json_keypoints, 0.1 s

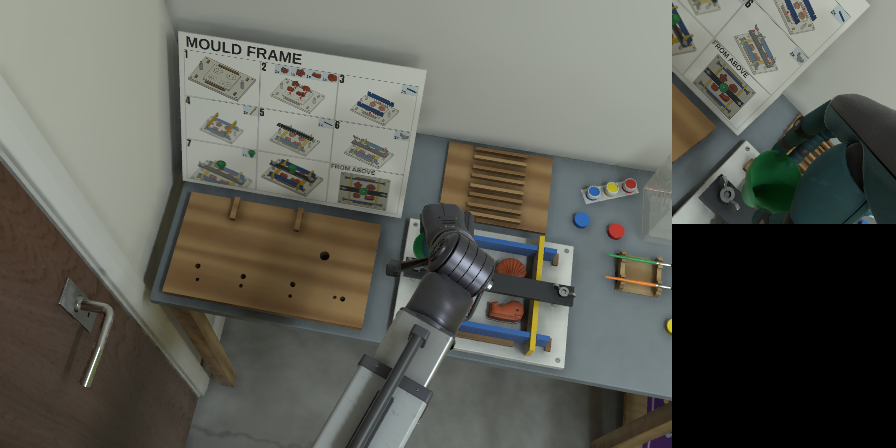R 661 -148 147, 0 1 -100, 99 17 0, 46, tips 15 14 122, 24 76 123, 7 75 123, -8 29 65, -17 31 56. Base. Camera 165 -93 1318, 40 8 -92, 18 -98 -1
{"arm": {"points": [661.6, -149.1, 267.4, 628.7, -153.9, 147.4, 694.0, -142.9, 147.4], "thumb": [14.7, 14.4, 122.1], "index": [24.3, 75.6, 123.1], "middle": [7.0, 75.5, 122.7], "ring": [-8.1, 28.5, 64.7], "little": [-16.6, 30.7, 56.2]}, "base": [0.0, 0.0, 0.000]}

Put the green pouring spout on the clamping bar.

{"arm": {"points": [659.3, -200.2, 266.6, 634.0, -204.8, 146.6, 684.6, -196.3, 146.6], "thumb": [16.1, 34.3, 118.0], "index": [22.9, 64.3, 121.1], "middle": [6.7, 65.4, 119.8], "ring": [-8.3, 28.6, 62.9], "little": [-16.5, 31.0, 57.6]}, "base": [-0.1, 0.0, 0.000]}
